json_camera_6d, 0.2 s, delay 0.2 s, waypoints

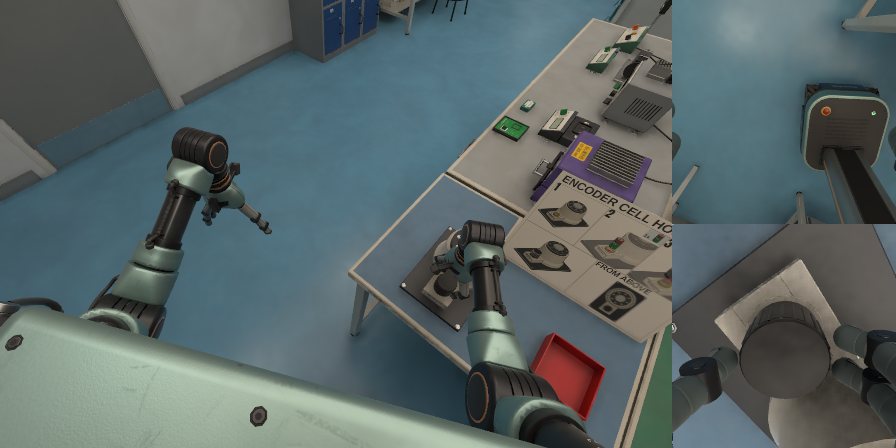R 309 161 830, 0 56 83, -28 -79 54, 59, tips 0 -38 145, 12 38 146, -12 38 146. L -238 -2 727, 0 55 83, 97 20 -14, 126, tips 0 75 145, 12 -74 147, -12 -74 147. Base. Camera 1664, 0 -55 -83
{"right": {"position": [0.309, 0.161, 0.830], "rotation": [-0.959, 0.235, -0.159, -0.284, -0.793, 0.538], "gripper": 0.059, "thumb": [0.000, -0.038, 0.145], "index": [0.012, 0.038, 0.146], "middle": [-0.012, 0.038, 0.146]}, "left": {"position": [-0.238, -0.002, 0.727], "rotation": [0.238, -0.811, 0.535, 0.971, 0.196, -0.136], "gripper": 0.126, "thumb": [0.000, 0.075, 0.145], "index": [0.012, -0.074, 0.147], "middle": [-0.012, -0.074, 0.147]}, "base": [0.000, 0.000, 0.000]}

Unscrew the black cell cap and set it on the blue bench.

{"right": {"position": [0.310, 0.162, 0.832], "rotation": [-0.959, 0.236, -0.159, -0.285, -0.795, 0.536], "gripper": 0.032, "thumb": [0.000, -0.019, 0.142], "index": [0.012, 0.023, 0.145], "middle": [-0.012, 0.023, 0.145]}, "left": {"position": [-0.239, -0.002, 0.727], "rotation": [0.239, -0.811, 0.535, 0.971, 0.197, -0.135], "gripper": 0.126, "thumb": [0.000, 0.075, 0.145], "index": [0.012, -0.074, 0.147], "middle": [-0.012, -0.074, 0.147]}, "base": [0.001, 0.000, 0.001]}
